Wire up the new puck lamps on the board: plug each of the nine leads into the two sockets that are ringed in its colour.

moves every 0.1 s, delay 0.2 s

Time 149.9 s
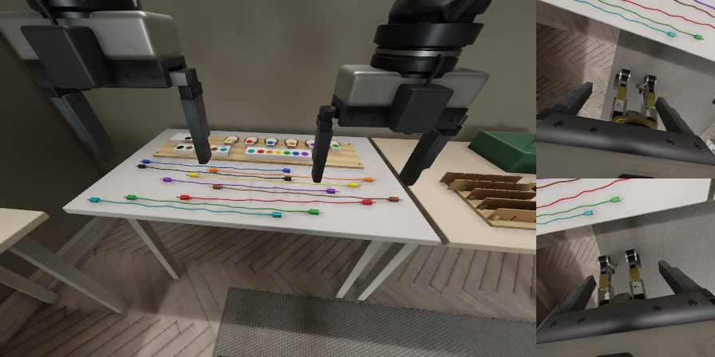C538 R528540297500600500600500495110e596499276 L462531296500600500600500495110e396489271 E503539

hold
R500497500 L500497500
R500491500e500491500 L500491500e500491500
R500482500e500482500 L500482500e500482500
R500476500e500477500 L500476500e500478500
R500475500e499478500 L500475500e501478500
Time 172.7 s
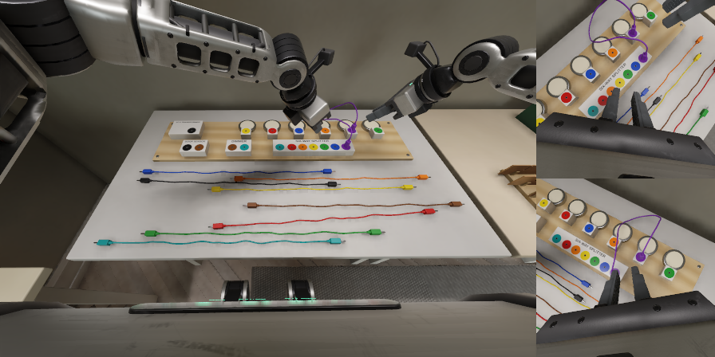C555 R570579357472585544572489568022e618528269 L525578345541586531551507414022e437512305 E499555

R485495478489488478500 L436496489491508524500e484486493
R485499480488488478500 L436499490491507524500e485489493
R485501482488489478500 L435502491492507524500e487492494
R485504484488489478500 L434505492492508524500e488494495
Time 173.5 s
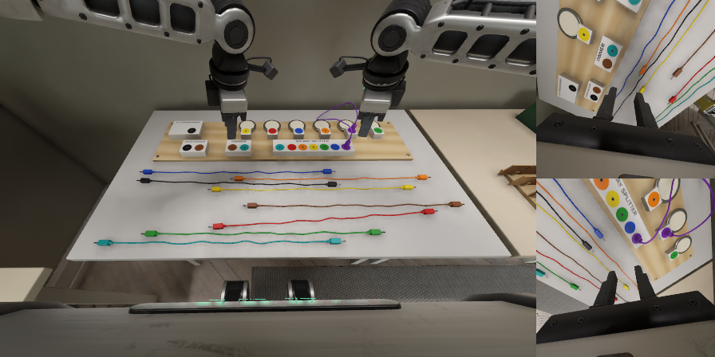C555 R557577339526596510533481593032e600519290 L469576337478597507523512403032e422501299 E499555

R488519495489489479500e454496523 L435518497492507523500e487515501
R489519497490490481500e454499520 L437520498493506521500e485521502
R489521498491491483500e456502516 L438521499494506519500e482524500
R490522498494493488500e464508511 L440522499496504514500e473525495
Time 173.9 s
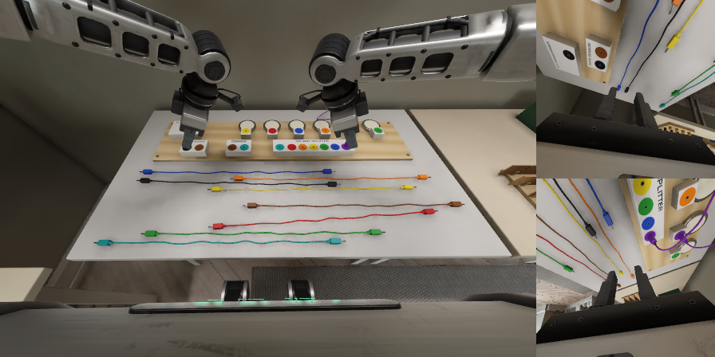C555 R551583336555583502511490599032e582517301 L441583335446584500509506401032e417504299 E499555

R490524499496496493500e474514508 L442525499497502508500e466527489
R492528499498498497500 L448528499e468529488
R493531499 L456530499500501501500e472529487
R496530500 L470529500e481526490
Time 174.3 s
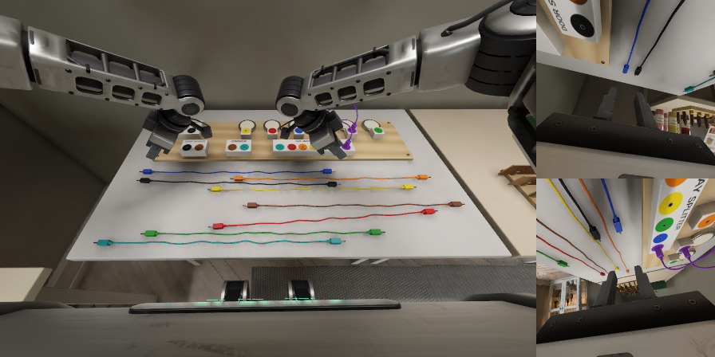C555 R547593335570571500500500600032e566521307 L414593335430572498502500400032e406515297 E499555

R497525500 L484525500e492521496
R499515500 L495514500e498510499
L499504500e501503501
hold
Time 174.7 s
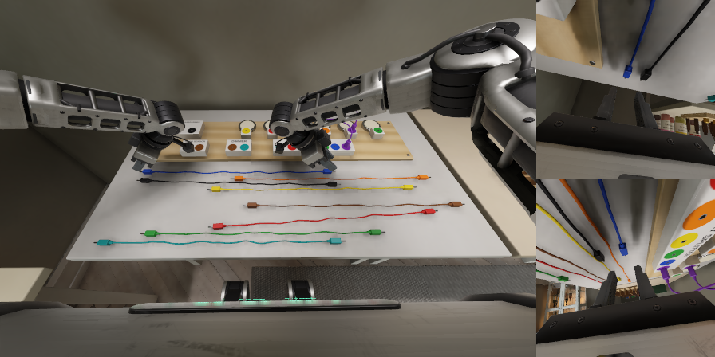C555 R545605335571571500499500600032e561529308 L400606335429571499502500400032e397526293 E499555

hold
L501500500
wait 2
L501500500
hold
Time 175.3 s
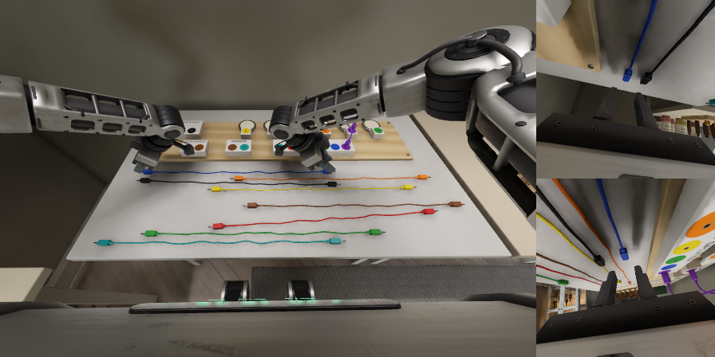C555 R545607335571571500499500600032e561529308 L400607335429571499501500400032e397527293 E499555

hold
hold
R500506502500500500493 L500506502500501500493
R501513503 L500513503500502500500
R501516502 L500516503e501516500
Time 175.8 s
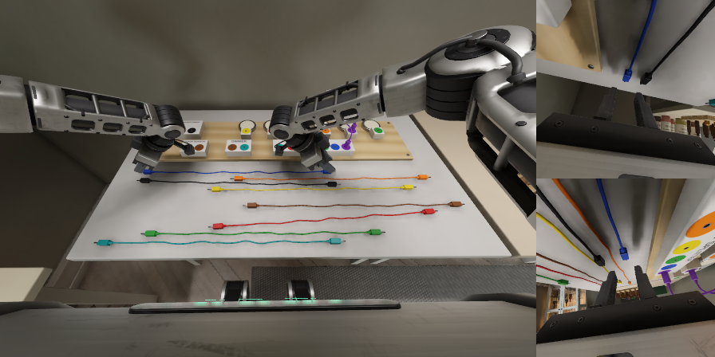C555 R545607335571571500499500600032e561529308 L400607335430571499501500400032e397527293 E499555

R500515501 L500514501e501516500
R500511500 L499511500e502509501
R500507500500500500492 L500507500500501500492e500505500
R500505500 L500505500e500505500
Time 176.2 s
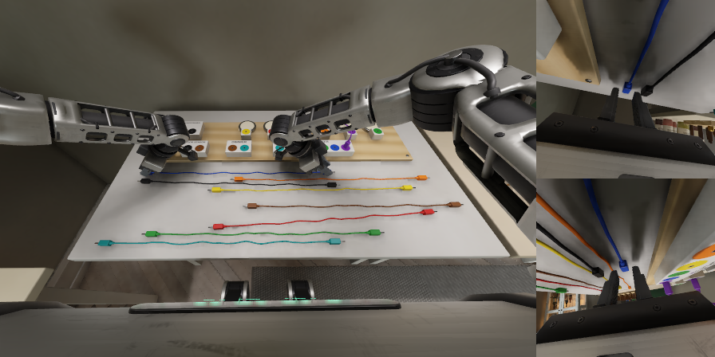C555 R545614336571571500499500600025e559535308 L400614336429571500500500400025e398533294 E499555

R500504500 L500504500e502501501
L500503500e502500501
R500502500
hold
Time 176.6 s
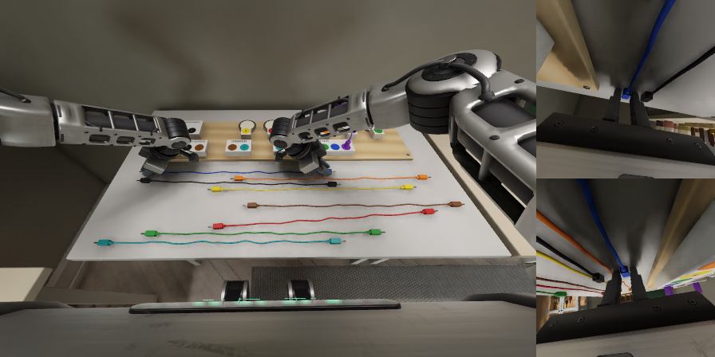C555 R545616336571571500500500600017e559535308 L400616336429571501499500400017e399534294 E499555

R499501500500500500483 L500500500500500500483
hold
hold
R500501500
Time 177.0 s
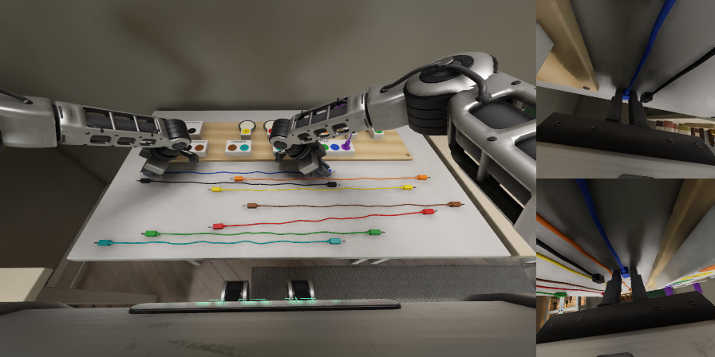C555 R545616336571571500500500600012e558536308 L400616336429571501499500400012e399534294 E499555

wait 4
L499500500
hold
hold
hold
R498485500 L504485501
R497469501 L509468502
